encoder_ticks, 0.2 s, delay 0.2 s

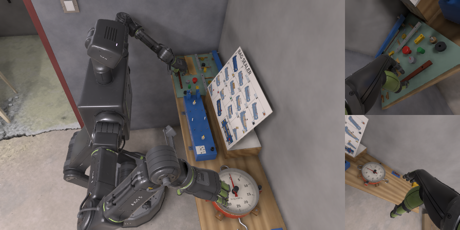R joints -9 99 62 93 98 -105 11, 341 -477 429, 0 0 -100, 100 0 0, 96, tips 15 -12 123, 21 106 124, 4 106 125, -13 107 122, -28 104 102. L joints 80 93 -103 132 34 -62 59, 363 417 37, -4 25 -97, -99 -12 1, 12, tips 15 -28 125, 15 -66 126, 6 -43 74, -9 -40 66, -21 -39 59. Torso joints 424. Base. Camera 233 -730 1095, 5 62 -79, 100 -5 3
1948,3179,2750,3105,3158,854,2178,96,15,-12,123,21,106,124,4,106,125,-13,107,122,-28,104,102,2958,3107,881,3546,2438,1341,2715,12,15,-28,125,15,-66,126,6,-43,74,-9,-40,66,-21,-39,59,424,0,0,2048

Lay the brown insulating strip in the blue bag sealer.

1948,3179,2750,3106,3158,854,2178,96,15,-12,123,21,106,124,4,106,125,-13,107,122,-28,104,102,2946,3101,871,3538,2417,1353,2732,12,15,-27,125,15,-65,126,6,-44,74,-10,-40,65,-21,-39,59,424,0,0,2048
